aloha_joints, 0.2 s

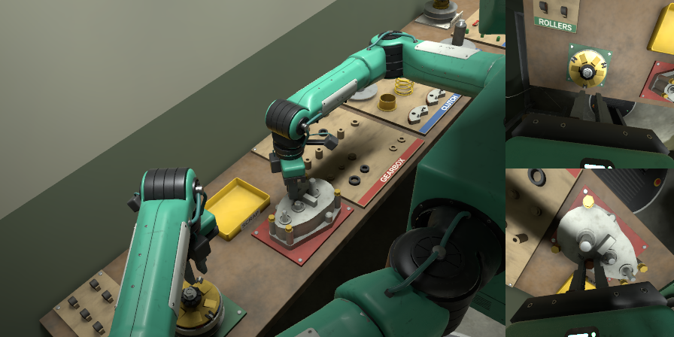R joints 78 17 -85 106 -101 94 40, 485 22 78, 0 0 -100, -75 67 0, 16. L joints 94 76 -87 127 -85 95 51, 438 359 175, 0 0 -100, -1 -100 0, 19. Torso joints 611. Base. Camera -32 628 880, 54 -51 -67, -75 -66 -10
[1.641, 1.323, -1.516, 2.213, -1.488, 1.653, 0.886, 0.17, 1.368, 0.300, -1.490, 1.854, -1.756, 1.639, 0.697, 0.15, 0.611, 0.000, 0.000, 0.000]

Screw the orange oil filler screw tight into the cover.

[1.641, 1.323, -1.516, 2.212, -1.488, 1.653, 0.886, 0.17, 1.368, 0.299, -1.490, 1.851, -1.755, 1.640, 0.704, 0.24, 0.611, 0.000, 0.000, 0.000]
